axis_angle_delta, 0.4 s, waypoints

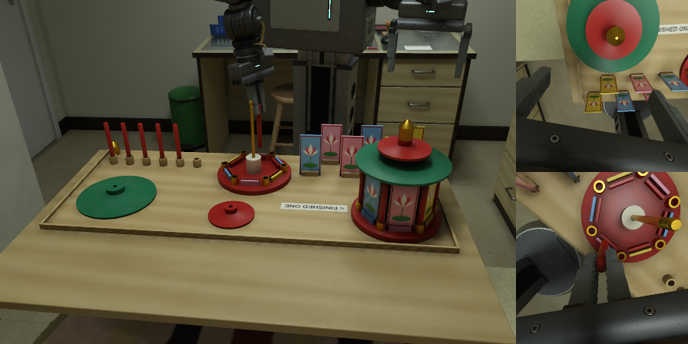R 486 3 164, 7 18 -98, 94 -35 0, 11. L 564 386 325, 0 0 -100, 0 -100 0, 110. Base. Camera 1472 455 595, -79 -37 -49, -40 91 -4

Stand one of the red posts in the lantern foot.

right position: -1.1 2.7 -1.0; rotation: 0.99 -0.08 0.10 0.5; gripper: 0.0
left position: 0.0 0.0 0.0
base: 0.0 0.0 0.0
